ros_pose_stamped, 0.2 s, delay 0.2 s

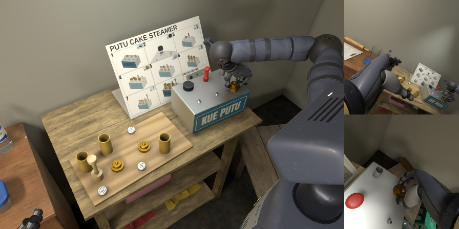R 406 -478 135, 0 0 -100, -43 -90 0, 37, tips 10 21 124, 25 71 125, 7 74 126, -10 43 56, -22 42 51. L 350 291 401, 22 -92 -32, -97 -18 -15, 96, tips 15 12 123, 21 -106 124, 4 -106 125, -13 -107 122, -28 -104 102. Camera 133 315 859, 38 -54 -75, -80 -59 2
right_pose: {position: {x: 0.4064, y: -0.4775, z: 0.1350}, orientation: {x: 0.975, y: -0.221, z: 0.000, w: 0.001}}
right_gripper: {position: 0.0370}
right_thumb: {thumb_x: 0.0102, thumb_y: 0.0207, thumb_z: 0.1238}
right_index: {index_x: 0.0251, index_y: 0.0715, index_z: 0.1250}
right_middle: {middle_x: 0.0072, middle_y: 0.0738, middle_z: 0.1257}
right_ring: {ring_x: -0.0101, ring_y: 0.0434, ring_z: 0.0557}
right_little: {little_x: -0.0218, little_y: 0.0417, little_z: 0.0508}
left_pose: {position: {x: 0.3499, y: 0.2914, z: 0.4006}, orientation: {x: 0.596, y: -0.553, z: 0.486, w: 0.321}}
left_gripper: {position: 0.0960}
left_thumb: {thumb_x: 0.0150, thumb_y: 0.0120, thumb_z: 0.1231}
left_index: {index_x: 0.0211, index_y: -0.1057, index_z: 0.1242}
left_middle: {middle_x: 0.0040, middle_y: -0.1062, middle_z: 0.1253}
left_ring: {ring_x: -0.0126, ring_y: -0.1069, ring_z: 0.1215}
left_little: {little_x: -0.0282, little_y: -0.1044, little_z: 0.1022}

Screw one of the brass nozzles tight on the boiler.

right_pose: {position: {x: 0.4046, y: -0.4770, z: 0.1349}, orientation: {x: 0.954, y: -0.298, z: -0.001, w: 0.001}}
right_gripper: {position: 0.0221}
right_thumb: {thumb_x: 0.0138, thumb_y: 0.0285, thumb_z: 0.1229}
right_index: {index_x: 0.0244, index_y: 0.0681, index_z: 0.1241}
right_middle: {middle_x: 0.0062, middle_y: 0.0687, middle_z: 0.1245}
right_ring: {ring_x: -0.0102, ring_y: 0.0437, ring_z: 0.0554}
right_little: {little_x: -0.0211, little_y: 0.0409, little_z: 0.0516}
left_pose: {position: {x: 0.3495, y: 0.2918, z: 0.4007}, orientation: {x: 0.596, y: -0.553, z: 0.486, w: 0.321}}
